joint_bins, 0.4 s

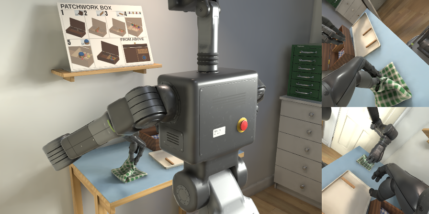R joints 41 45 -38 102 98 -75 -53, 414 -140 131, 0 22 -98, 0 98 22, 27, tips 15 26 124, 24 68 126, 6 68 125, -10 40 66, -21 39 59. L joints 54 35 -69 111 -115 74 159, 372 60 53, 7 22 -97, -4 97 22, 0, tips 14 -38 125, 25 -47 125, 5 -49 127, -9 -40 59, -21 -40 53. Torso joints 320. Base. Camera -631 630 604, 79 -56 -26, -59 -81 -2

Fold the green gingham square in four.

128 128 128 128 128 128 128 71 128 128 128 128 128 128 128 128 128 128 128 128 128 128 128 140 112 119 112 121 148 132 0 128 128 128 128 128 128 128 128 128 127 127 126 128 127 127 128 128 128 128
